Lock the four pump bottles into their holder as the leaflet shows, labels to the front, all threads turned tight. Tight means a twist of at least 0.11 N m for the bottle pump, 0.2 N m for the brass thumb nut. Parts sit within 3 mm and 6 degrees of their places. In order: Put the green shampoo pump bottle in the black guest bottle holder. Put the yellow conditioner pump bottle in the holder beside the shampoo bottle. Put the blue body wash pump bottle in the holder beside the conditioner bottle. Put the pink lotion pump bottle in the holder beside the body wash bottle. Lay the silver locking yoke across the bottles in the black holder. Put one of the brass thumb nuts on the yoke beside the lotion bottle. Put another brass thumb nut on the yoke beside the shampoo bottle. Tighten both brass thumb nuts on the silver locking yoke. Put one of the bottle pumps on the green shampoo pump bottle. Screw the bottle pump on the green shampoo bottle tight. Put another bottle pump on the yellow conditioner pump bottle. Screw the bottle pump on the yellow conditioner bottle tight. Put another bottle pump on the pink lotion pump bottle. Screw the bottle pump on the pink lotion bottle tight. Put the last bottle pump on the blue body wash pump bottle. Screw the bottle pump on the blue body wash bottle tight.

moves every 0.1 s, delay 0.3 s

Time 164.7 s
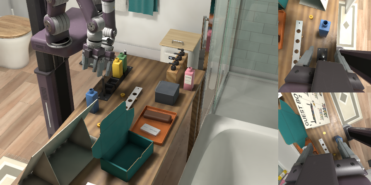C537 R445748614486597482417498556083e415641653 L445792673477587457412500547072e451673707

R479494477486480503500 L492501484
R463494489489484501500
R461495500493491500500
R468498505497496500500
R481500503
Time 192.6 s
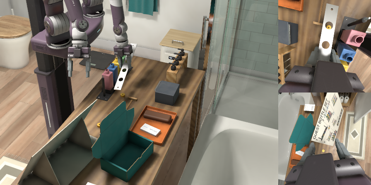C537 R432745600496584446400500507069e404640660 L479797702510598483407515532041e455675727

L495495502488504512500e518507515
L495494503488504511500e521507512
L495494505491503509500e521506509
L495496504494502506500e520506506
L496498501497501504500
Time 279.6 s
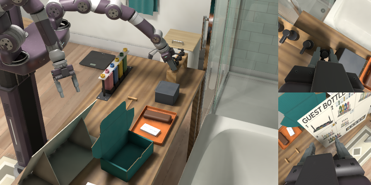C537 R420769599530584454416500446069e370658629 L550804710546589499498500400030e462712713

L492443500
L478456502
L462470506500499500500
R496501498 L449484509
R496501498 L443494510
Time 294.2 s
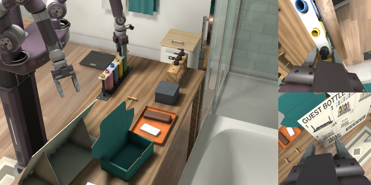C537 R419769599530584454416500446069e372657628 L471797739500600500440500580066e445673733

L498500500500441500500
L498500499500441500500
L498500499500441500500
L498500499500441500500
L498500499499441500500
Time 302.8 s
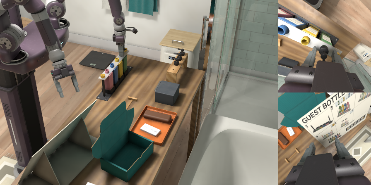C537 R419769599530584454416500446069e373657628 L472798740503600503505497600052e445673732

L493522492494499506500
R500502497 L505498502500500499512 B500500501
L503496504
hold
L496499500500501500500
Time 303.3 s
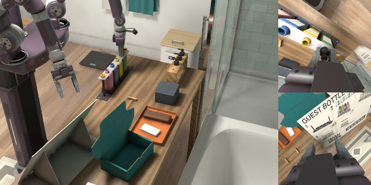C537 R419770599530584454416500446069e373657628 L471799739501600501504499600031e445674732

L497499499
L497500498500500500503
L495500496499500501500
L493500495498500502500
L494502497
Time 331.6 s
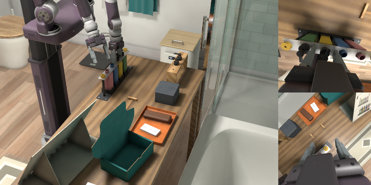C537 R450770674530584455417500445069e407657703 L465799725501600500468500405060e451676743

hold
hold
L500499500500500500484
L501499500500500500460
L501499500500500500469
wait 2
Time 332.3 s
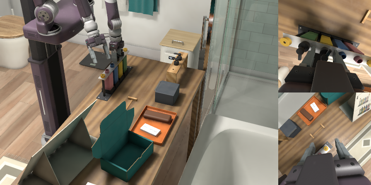C537 R450770674530584455417500445069e407657703 L465799725501600500473500404048e451676743

L499499501500504500500
L499500501500525500500
L499500501500547499500
L499500501500559499500
L500500501501561499500
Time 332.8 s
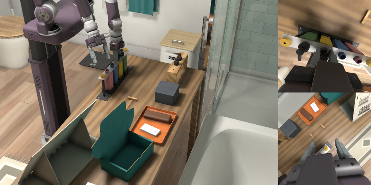C537 R450770674530584455417500445069e407657703 L466799724500600500471500404030e452676743

L500500501501561499500
L500500501501561499500
L500500501501561498500
L500500501500562498500
L500500501500562498500
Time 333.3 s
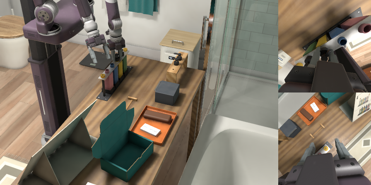C537 R450770674530584455417500445069e407657703 L465799724500600500405500470030e452676743

L500500501500561499500
L500500500500561498500
L500500500500561498500
L500500500500561498500
L500500500500561499500
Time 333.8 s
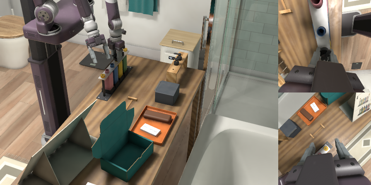C537 R450770674530584455417500445069e407657703 L465799725499600500431500572030e452676743

L500500500500561499500
L500499501500557499500
L500499501500536499500
L500499501500514500520
hold
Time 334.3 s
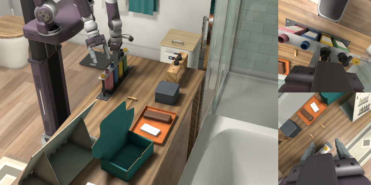C537 R450770674530584455417500445069e407657703 L466800724500600500533500594030e452676743

hold
hold
L499500501500498500520
L499500501500490500500
L499499501499479500500
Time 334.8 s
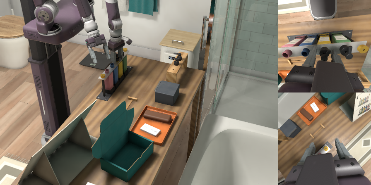C537 R450770674530584455417500445069e407657703 L466800724500600500562500579050e452676743

L499499501499463500500
L499499501500449500500
L499499501500442500500
L499499500499441500500
L499499500499440501500
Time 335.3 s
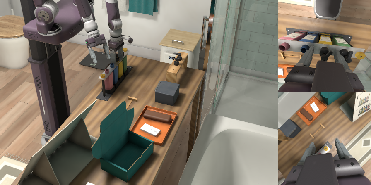C537 R450770674530584455417500445069e407657703 L466800724500600499536500593070e452676743

L499499501499440501500
L499500502500440501500
L499500501500441501500
L499499501500441501500
L499499501499440500500
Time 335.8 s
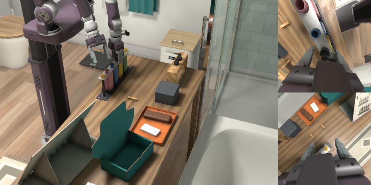C537 R450770674530584455417500445069e407657703 L466799724500600499435501576070e452676743

L499499501499441500500
L499499501499441501500
L499499501499441501500
L500499501500440501500
L499499500500441501500
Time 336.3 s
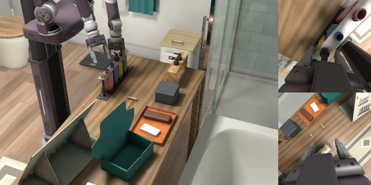C537 R450770674530584455417500445069e407657703 L466800724501600500402501480070e451676743

L499500500499441500500
L499500501499440500500
L499499501499440501500
L499499501499441501500
L500499501499441500500
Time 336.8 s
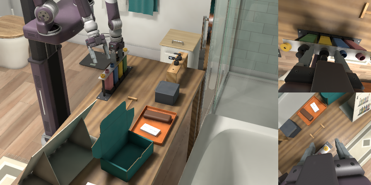C537 R450770674530584455417500445069e407657703 L466800724500600500471500404070e451676743

L500499501499441500500
L499499500499440501500
L499499500499441501500
L499499501500441500490
L499499501500441500500
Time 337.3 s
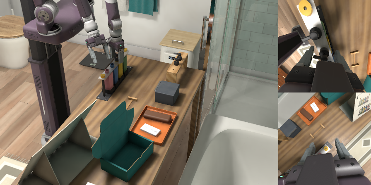C537 R450770674530584455417500445069e407657703 L466800724500600500570499429070e452676743

L499499501499444500500
L499499501499464500500
hold
hold
hold
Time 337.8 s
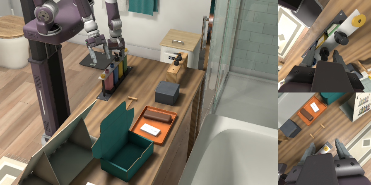C537 R450770674530584455417500445069e407657703 L466800724500600500597500526060e451676743

L499499501500500500484
L499499501501500500460
L499499501501500500460
L499500501500500500486
hold
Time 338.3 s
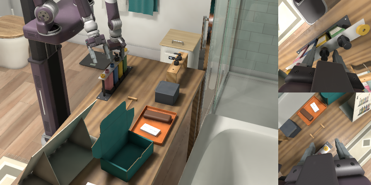C537 R450770674530584455417500445069e407657703 L466800724500600500593500538043e451676743

L499500502500504500500
L499500501500523500500
L499500501501545500500
L499500501501556499500
L500500501501558499500
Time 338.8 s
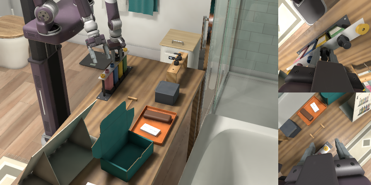C537 R450770674530584455417500445069e407657703 L465800725500600500594500533030e451676743

L500500501501558500500
L500500501501558500500
L500500501500558499500
L499500501500558499500
L500500501500558499500
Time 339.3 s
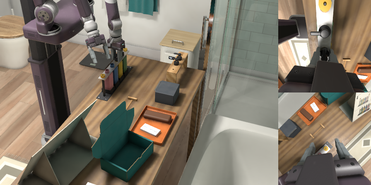C537 R450770674530584455417500445069e407657703 L465800724500600501579500438030e451676743

L500500501501558499500
L500500501501558499500
L499500501501559499500
L500500501501558500500
L500500501501558500500
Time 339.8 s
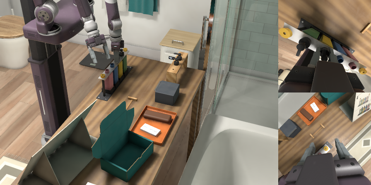C537 R450770674530584455417500445069e407657703 L465800725500600500497500400030e452676743

L500500501501558499500
L500500502501558499500
L500500501501559499500
L500500501501558499500
L500500501500558498500
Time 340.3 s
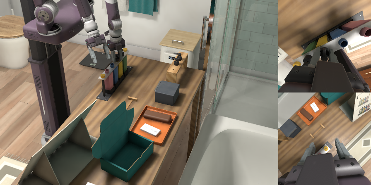C537 R450770674530584455417500445069e407657703 L465800724500600500407500462030e452676743

L500500501500558498500
L500500501500558499500
L500500501501558499500
L500500501500558499500
L500500501500555499500
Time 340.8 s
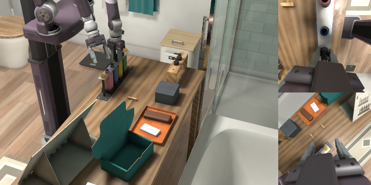C537 R450770674530584455417500445069e407657703 L465800725500600500421500562030e452676742

L500500501500544499500
L499500501500531499500
L499500501500524499500
L500500501500523499500
L500500501500523500500
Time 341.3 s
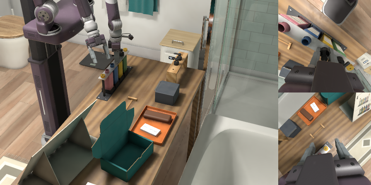C537 R450770674530584455417500445069e407657703 L465800725500600501501499600030e452677742

L499500501500523500500
L499500501500523500500
L499500501500521500500
L499500501500514500500
hold
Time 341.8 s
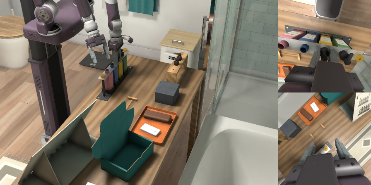C537 R450770674530584455417500445069e407657703 L466800725500600500541499591030e452677742

hold
L499500501500501500518
L499499501
hold
hold
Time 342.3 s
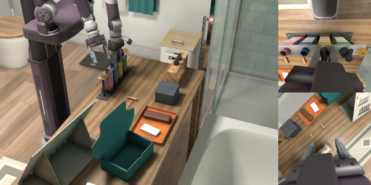C537 R450770674530584455417500445069e407657703 L465800725500600500555500584033e452677742

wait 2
R501499489500505500500 L500487501
R503499476500512500500 L501475501500499500500
R503499463500518500500 L508467502500492501500
R503498454499522500500 L516467504501483502500
R499498448499524500500 L529478506502472504500
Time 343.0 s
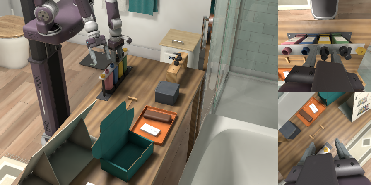C537 R451770671528584453414500449069e407658703 L466797725500600500555500583048e452675743

R493498447499524500500 L539493507502463507500
R481498451499521500500 L544501507501458508500
R469498458499517500500 L544501507500458507500
R455497471499513500500e484498483 L543500507499458506500
R447497484499509500500e478495491 L543500507498458506503
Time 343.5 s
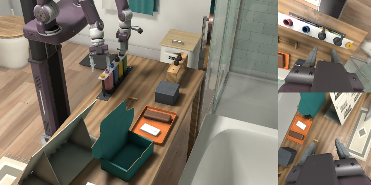C537 R450770646508584447401500486069e416659691 L479787727492600501514500599048e456669750

R446497494499506500500 L544501506497457506500
R450498499499504501500 L545501506496457505500
R460498501499503501500 L546501505495458504500
R471499502 L547501505494458504500
R484500502 L548501505493458503500
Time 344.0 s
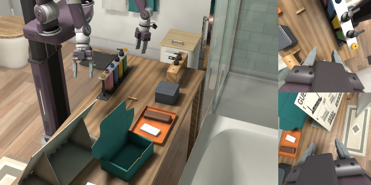C537 R427769635499584446400501503069e407658684 L502788730483598488441500581051e472677758

L548501505493458502500
R498499501 L549501505493457500500
L549501505492457499500
L550500506492457498500
L549499507493458497500
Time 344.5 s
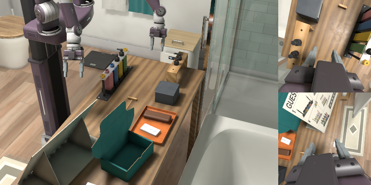C537 R418769635497584445400500505069e399657686 L527789732494595469402499517051e482686768

L548499507494459496500
L545500507494462496500
L535500506495470496500
L524499504497479496500
L512498502499489497500
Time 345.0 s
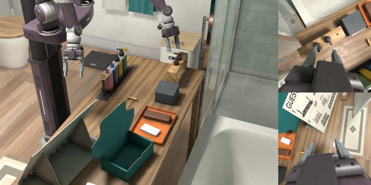C537 R418769635497584445400500505069e399657686 L552789735523590464416499445051e486693772

hold
hold
L499499500
hold
L499499500
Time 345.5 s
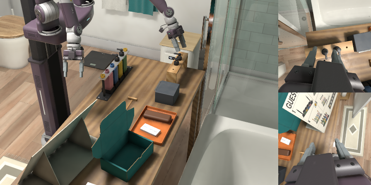C537 R418769635497584445400500505069e399657686 L561790737535588468434500425051e487697772

hold
R500499501
R500498502 L498499500
R500498502
hold
L499499501
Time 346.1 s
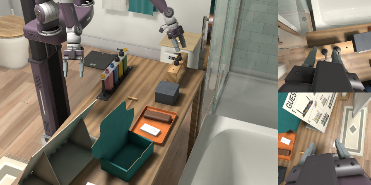C537 R418769635497584445400500505069e399657686 L561789737535588468433500426051e487697772

hold
L498501501
L494510503
L491520503500500500497
L494527501
L498529498
L502525496
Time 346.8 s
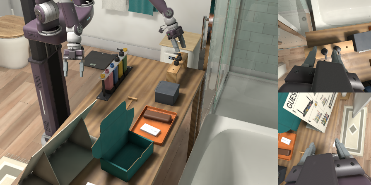C537 R418769636497584445400500505069e400657686 L560791737535588468433500426051e487698772

L503517496
L502508498
hold
hold
L499498500499500500468
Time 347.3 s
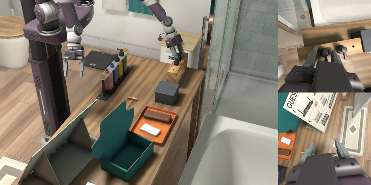C537 R418769636497584445400500505069e400657686 L560804736535588469433500426048e489709771

L499499500
L499499501500500500500
hold
hold
hold
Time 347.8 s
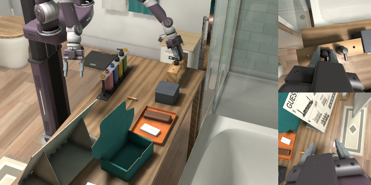C537 R418769636497584445400500505069e400657686 L560805736535588468433499426030e489710771

L499488500
L499474500
L499458501
L498449501
L498443501
L497443500
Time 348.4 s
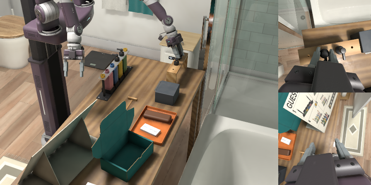C537 R418769636497584445400500505069e400657686 L560800736535588468433500426030e488706771

L492447498
L484454495
L468471488500499501500
L454487482
L447497479
